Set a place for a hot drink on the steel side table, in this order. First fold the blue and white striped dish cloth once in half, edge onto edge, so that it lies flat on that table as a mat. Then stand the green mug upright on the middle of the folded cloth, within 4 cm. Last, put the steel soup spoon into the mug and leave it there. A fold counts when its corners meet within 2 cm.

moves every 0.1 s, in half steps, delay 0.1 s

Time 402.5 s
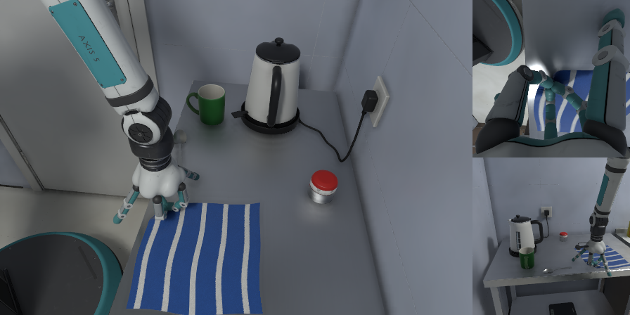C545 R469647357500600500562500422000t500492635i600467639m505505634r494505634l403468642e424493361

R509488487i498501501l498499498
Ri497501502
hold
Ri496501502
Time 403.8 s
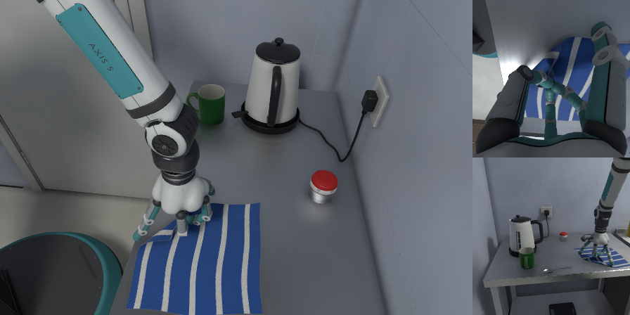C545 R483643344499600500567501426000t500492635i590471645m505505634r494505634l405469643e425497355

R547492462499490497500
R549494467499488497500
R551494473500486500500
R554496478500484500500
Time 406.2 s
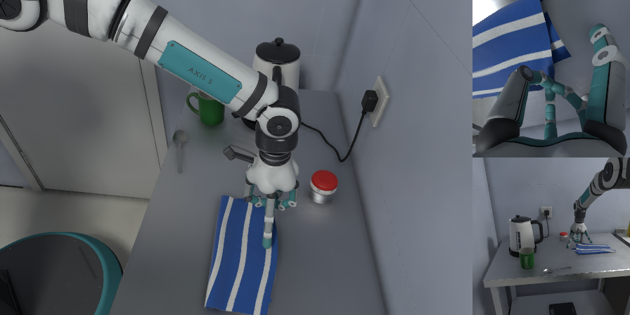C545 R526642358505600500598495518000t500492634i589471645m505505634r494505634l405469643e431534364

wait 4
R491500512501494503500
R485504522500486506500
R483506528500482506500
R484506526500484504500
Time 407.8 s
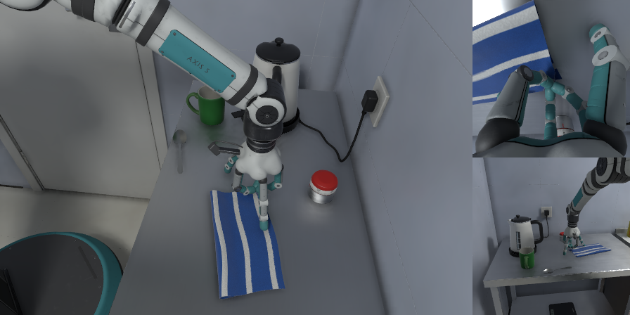C545 R518647372500600500588500548000t500492634i589471645m505505634r494505634l405469643e432530372

R489504511500492500500
hold
hold
hold
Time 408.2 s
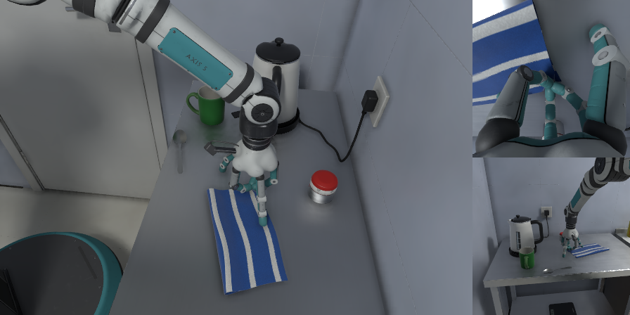C545 R517648374500600500585500552000t500492634i589471645m505505634r494505634l405469643e432529372

hold
Rt500517484i501500500m490488486
R498496499t500509489i506498497m495495492r507494491
R498494499t500493495i515495491m504508496r496509500l491497493
R497492501t500482499i518494489m512518502r492514500l486496489
R497486501t500480501i514495491m509516500r489517500l485496489
R497480501t500485502i511496492m508512501
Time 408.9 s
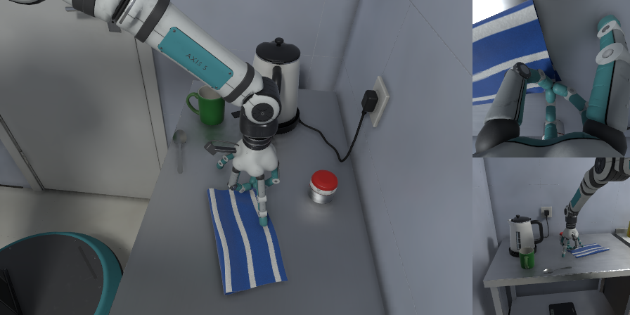C545 R517647375500600500585500552020t500481632i605466636m511514633r490514633l399467639e432527372

R498466499t500494500i506498494r495507500l493498494
R498452499t500499500i504499496
R498444499i503499497l496498496
R497444501l496498496
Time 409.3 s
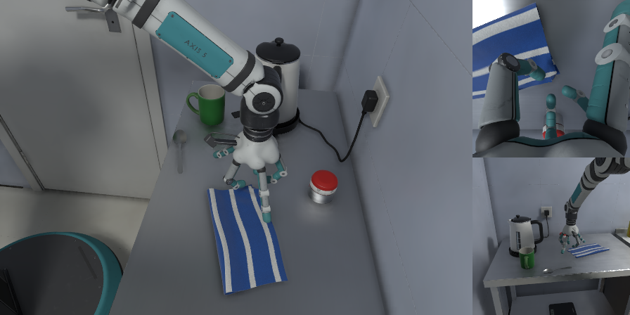C545 R517640374500600500585500552040t500472633i610464632m516522633r483523632l392465634e431519372

R497462501l494498494
Ri504499497l496499496
hold
Ri502500498
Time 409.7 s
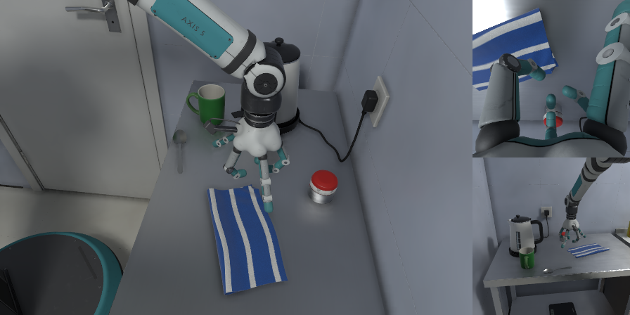C545 R517634375500600500585500552040t500472633i612464630m516523633r483523633l390464632e431516372

R496500499500498500500
R497508501501486498500
R499520504501474498500
R500532504500460500500
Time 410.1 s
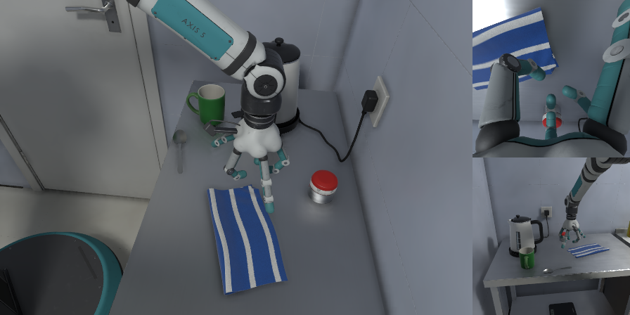C545 R517635375500600500581500558040t500472633i613464629m516523633r483523633l390465632e431517372

R502540505500452500500
R502540507500450500500
R500538506500454500500
R500528504501466498500
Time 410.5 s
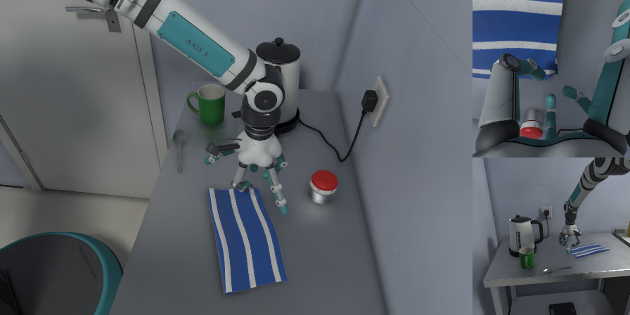C545 R518644376499600500555500583040t500472633i613464629m516523633r483523633l390465632e432528373

R499516502499478497500
R497506501498488499500
R497500501
hold
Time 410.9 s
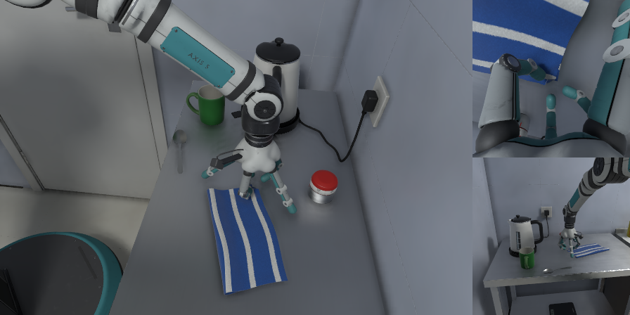C545 R518648376500600500542500591040t500472633i613464629m516523633r483523633l390465632e432531373

hold
R497502501
R497508501
R497508501
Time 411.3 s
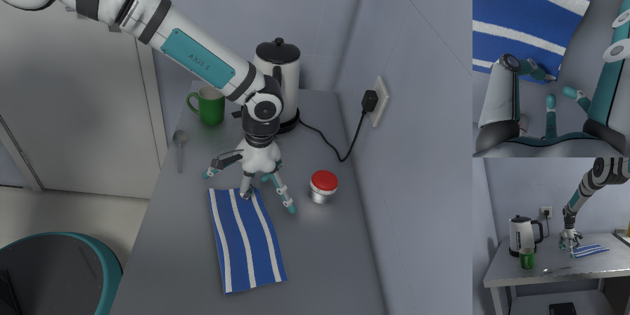C545 R518649377500600500543500591040t500472633i613464629m516523633r483523633l390465632e432532373

R499502502
R500498504
R501498509
R502498511
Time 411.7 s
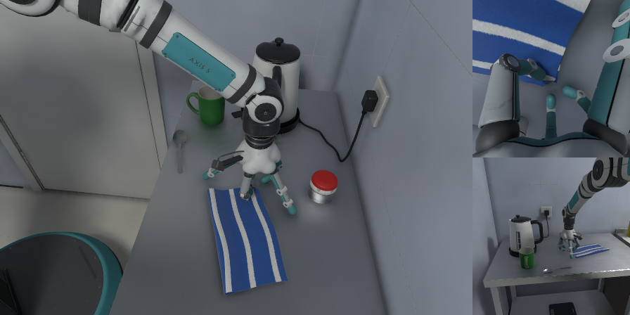C545 R518650378500600500543500591040t500472633i613464629m516523633r483523633l390465632e431534374

R504498512
R504494512
R503492514
R505492515
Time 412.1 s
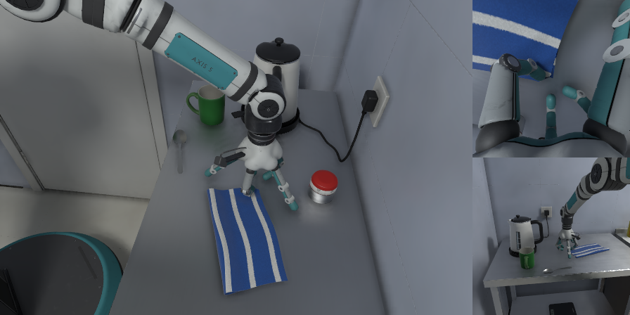C545 R520649380500600500543500590040t500472633i613464629m516523633r483523633l390465632e431536375

R503496514
R503498514
R504498512
R501492509
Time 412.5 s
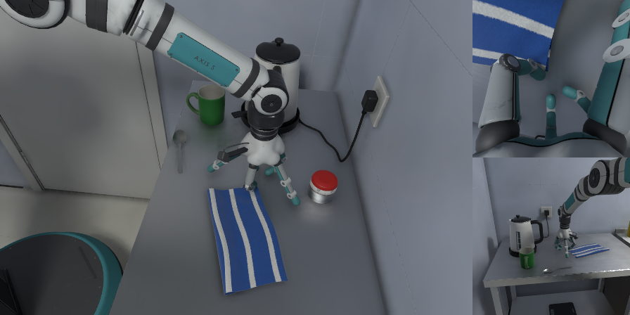C545 R521649384500600500543500591040t500472633i613464629m516523633r483523633l390465632e431540377

R500482506
R499468502
R497458501
R498452499
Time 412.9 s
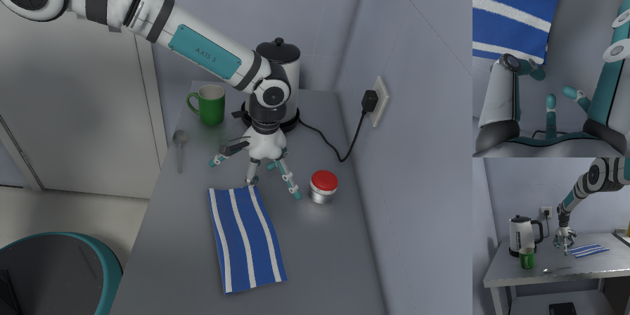C545 R522643384500600500543500590040t500472633i613464629m516523633r483523633l390465632e431533377

R496456500
R496474499
R498490499
hold
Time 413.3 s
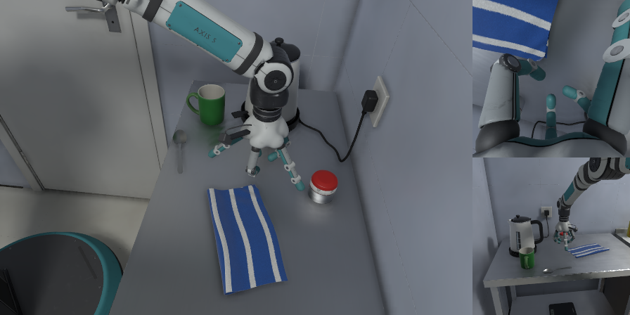C545 R522638384500600500543500590040t500472633i613464629m516523633r483523633l390465632e431527377

hold
R492508493
R488520482
R487530478
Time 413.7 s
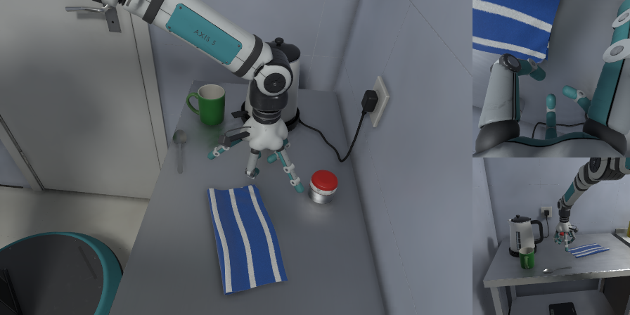C545 R521640382500600500543500590040t500472633i613464629m516523633r483523633l390465632e432528376

R488532480
R493530491
R496524499
R500518506
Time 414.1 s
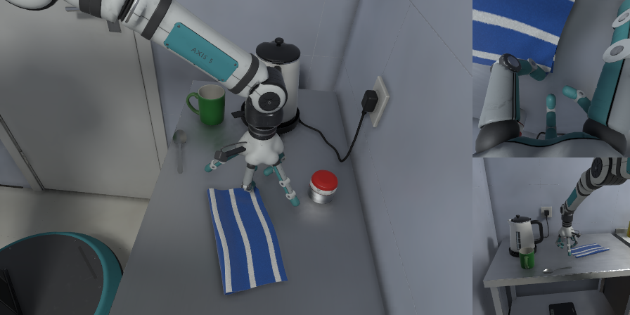C545 R519647380500600500543500591040t500472633i613464629m516523633r483523633l390465632e431533375

R504510512
R503506514
R503502514
R503502510
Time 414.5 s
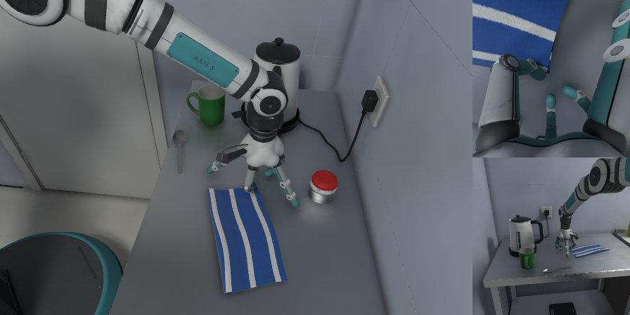C545 R521650383500600500543500590040t500472633i613464629m516523633r483523633l390465632e431539376

R500504504
R499506504
R499504502
hold
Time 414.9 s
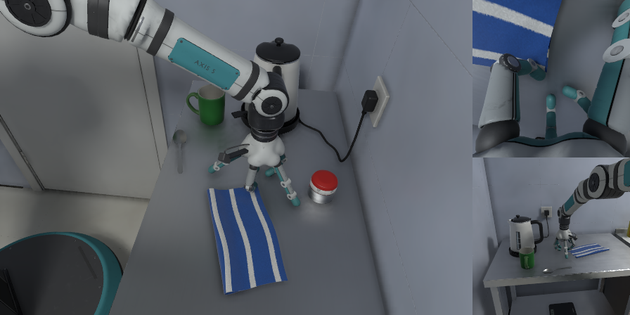C545 R521651384500600500543500591040t500472633i613464629m516523633r483523633l390465632e430543377

hold
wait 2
R496490500
R496480500
R499464502
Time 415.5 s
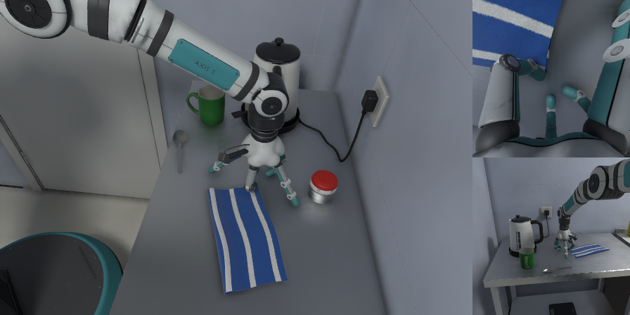C545 R521650384500600500543500590040t500472633i613464629m516523633r483523633l390465632e431539377

R499452504
R500444506
R501444509
R500464506
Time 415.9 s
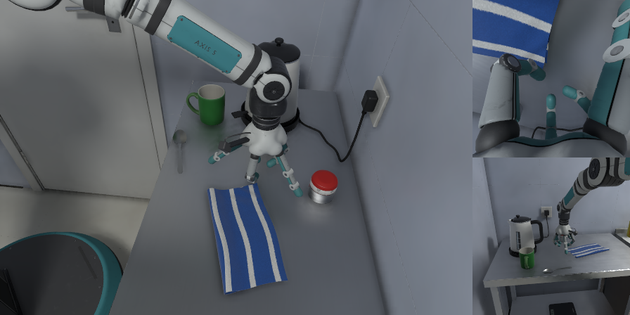C545 R522640385500600500543500590040t500472633i613464629m516523633r483523633l390465632e431528377

hold
R497498501
hold
R496492499t500498500m501501500r499501500
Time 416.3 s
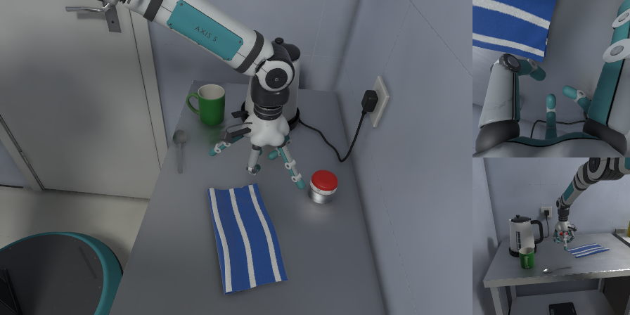C545 R522637385500600500543500590040t500472633i613464629m516523633r483523633l390465632e431528378

R496474499t500495501m503504501r497504501
R498450499t500492505m505507505r496507505
R497424501t500491508m506509509r495507508
R492410503t500490511m506508511r494509512
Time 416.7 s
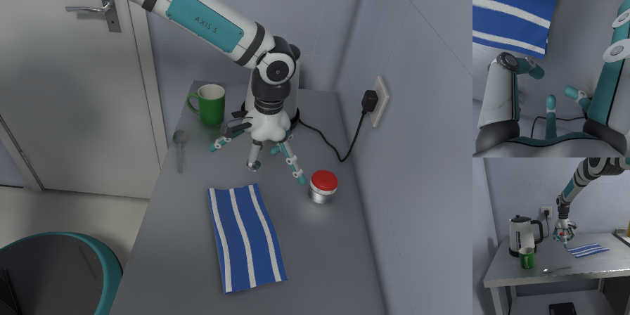C545 R522630385500600500543500590052t500466636i613464629m520527636r480528635l390465632e431518378

R481408516t500490508m505507507r494509509
R466418532t500490505m507509505r493509506
R451442550500498500500t500490502m507510503r493509502
R437468564t500489501m508511502r493510501
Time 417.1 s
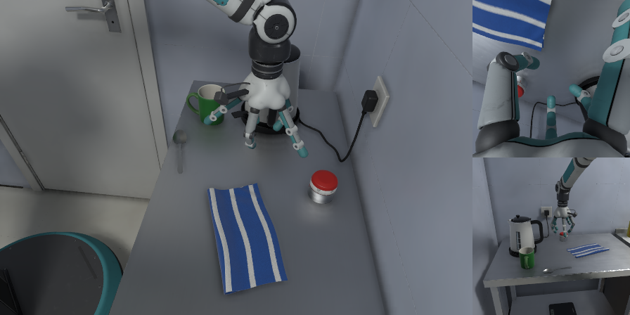C545 R517611390500600500542500591078t500453646i613464629m527538646r472538646l390465632e426499381

R432486570500498500500t500489500m507509500r493509500
R433494573t500491500
R440498578501498503500
R448498581
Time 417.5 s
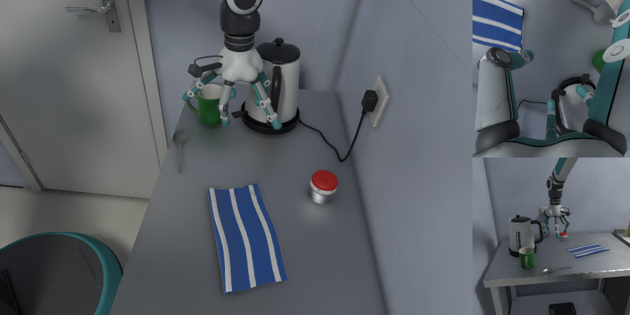C545 R503609406501600500541500591102t500441647i613464629m535548646r465548647l390465632e420488389

R454498585500498500500
R461498590500498500500
R469498591502498501500
R476500591502498501500
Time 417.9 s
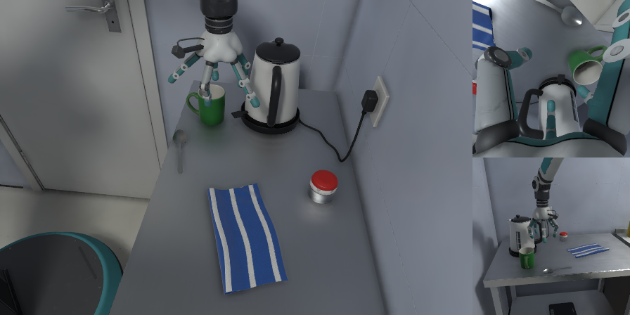C545 R494609426500600500540500592104t500440647i613464629m536548646r465548647l390465632e416486398

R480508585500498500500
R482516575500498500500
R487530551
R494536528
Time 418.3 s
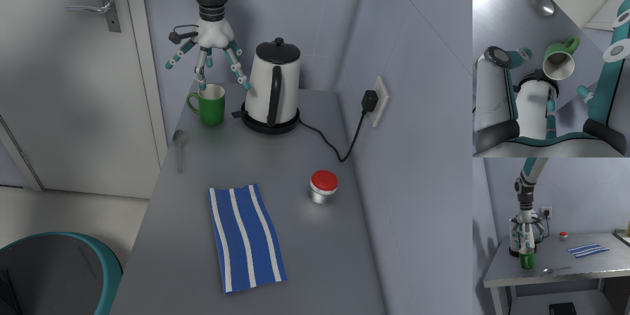C545 R490612444500600499538500592104t500440647i613464629m536549646r465548647l390465632e415491407

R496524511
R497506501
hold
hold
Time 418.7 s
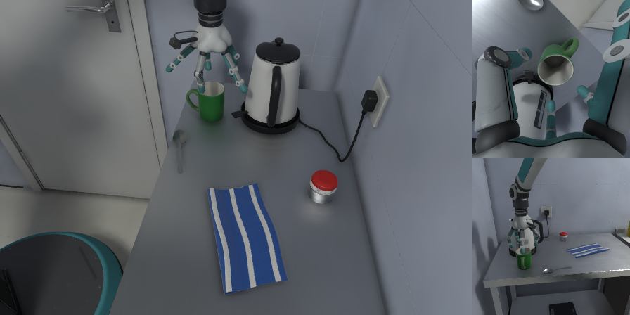C545 R489616446500600500538500592104t500440647i613464629m536549646r464548647l390465632e416494408

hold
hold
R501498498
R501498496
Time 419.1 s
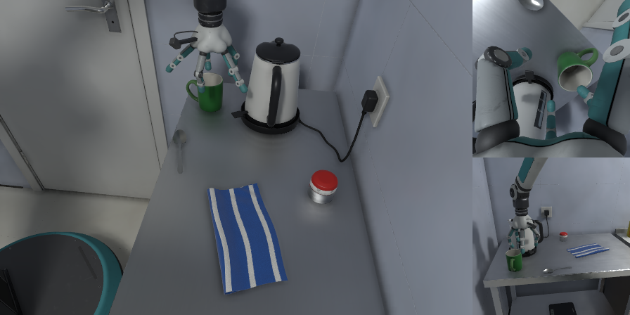C545 R489616446500600500538500592104t500440647i613464629m536549646r464548647l390465632e416494408

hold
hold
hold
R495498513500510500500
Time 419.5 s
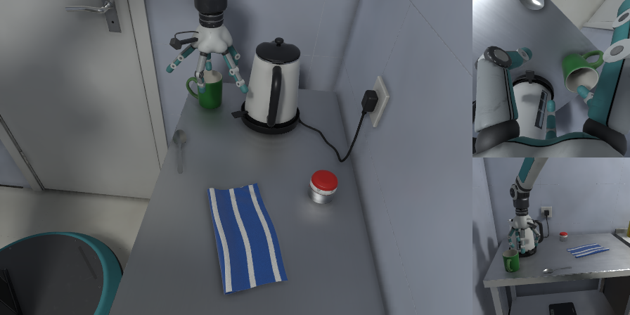C545 R490616446500600500538500592104t500440647i613464629m536549646r464548647l390465632e416494408

R491498529500524500500
R490498543500534500500
R487498551500538500500
R486500553500540500500
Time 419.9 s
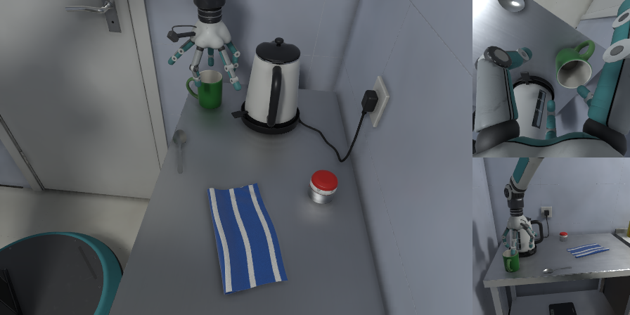C545 R488616455500600500559500581104t500440647i613464629m536548646r464548647l390465632e415496412

R488498549501538498500
R489498539503530499500
R493498525502522501500
R496498511
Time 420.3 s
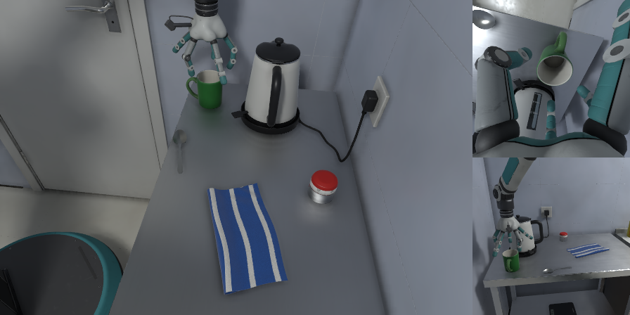C545 R485617464500600500577500564104t500440647i613464629m536548646r464548647l390465632e413499416

R497498501500502500500
hold
hold
R501504498t500502500m499499500r501499500l497499497
R500512500t500505500m497496500r503496500
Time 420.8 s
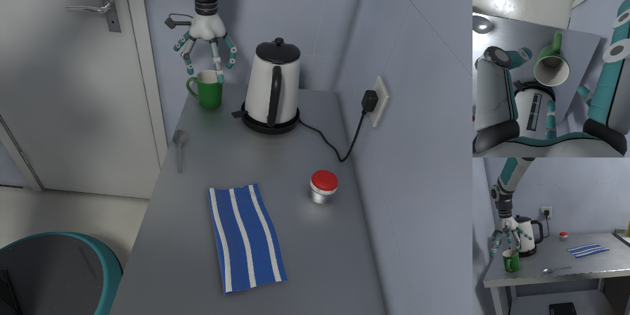C545 R485617465500600500577500563104t500440647i613464629m536548646r464548647l390465632e413500417

R500526500t500509500m495493500r505493500
R500540500t500511500m493491500r507491500
R499548497t500511500m493490500r507491500
R499548497t500511496m493491497r507490496
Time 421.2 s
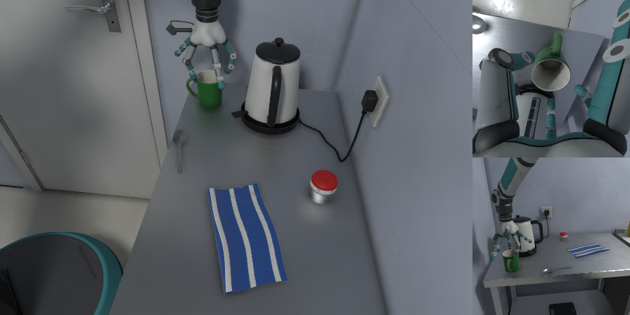C545 R486624465500600500577500563086t500450647i613464629m530541646r470541647l390465632e415506418

R499540497t500511493m493491493r507491493
R499530497t500504500i498500502m498498500r503497500l498499498
R497522497t500513499i494501505m494493500r506491500l501500500
R499514497t500521496m490487499r510485499l504501503
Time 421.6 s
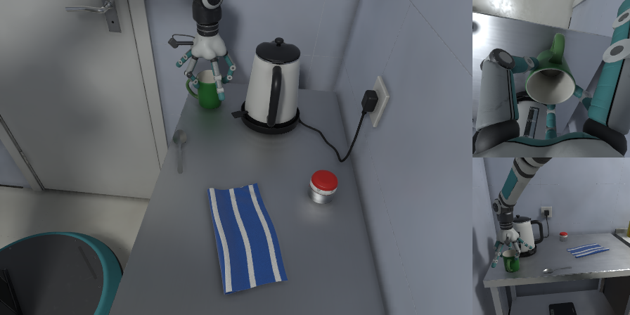C545 R486632465500600500577500564074t500455644i613464629m527536644r473537644l390464632e416511418

R499506497i494502505r511484496l506502505
Rt500522492i494502505m489485495r512483494l504501503
Rt500523492i494502505m488484495r512482494l502501502
Ri494502505l501500501
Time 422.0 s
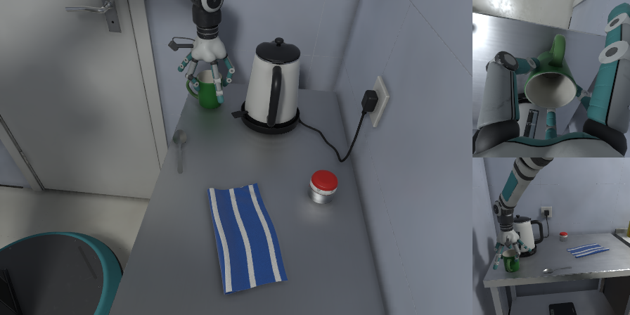C545 R486632465500600500577500564072t500457645i605466636m526535645r474537646l399467639e416512418

Ri494502504l501500500
R499504497i495502504m488484494
R499500497
R497494497
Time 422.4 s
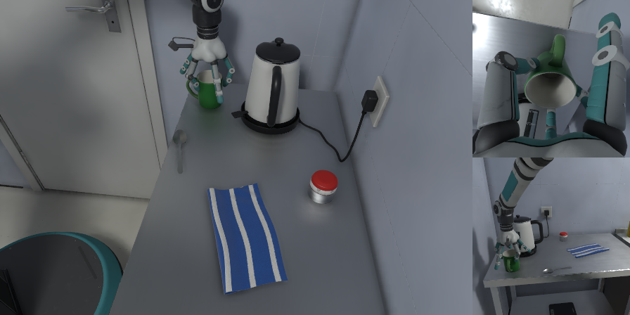C545 R486632465500600500577500564071t500457645i599468641m526535645r473536646l403468642e416512418

R497478497i501500499
R499462497
R499454497
R499456497
